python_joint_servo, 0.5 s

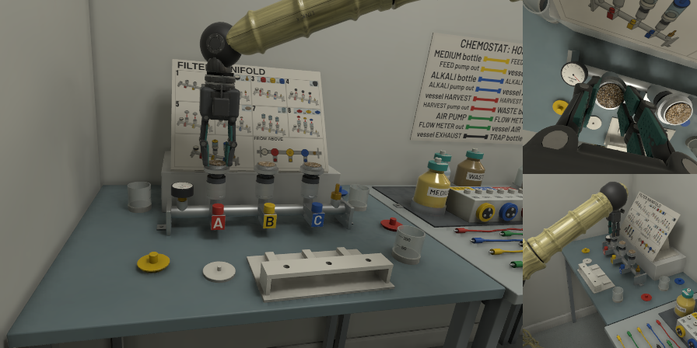R joints 117 15 50 78 124 68 -112, 867 -22 176, 0 0 -100, -35 -94 0, 38. Torso joints 616. Camera 215 298 362, 79 -54 -29, -54 -84 8
arm.servo_j([2.037, 0.263, 0.877, 1.365, 2.169, 1.180, -1.962])
arm.gripper.move(0.038)
torso.move(0.616)

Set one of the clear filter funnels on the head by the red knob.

arm.servo_j([2.044, 0.266, 0.881, 1.368, 2.171, 1.187, -1.962])
arm.gripper.move(0.048)
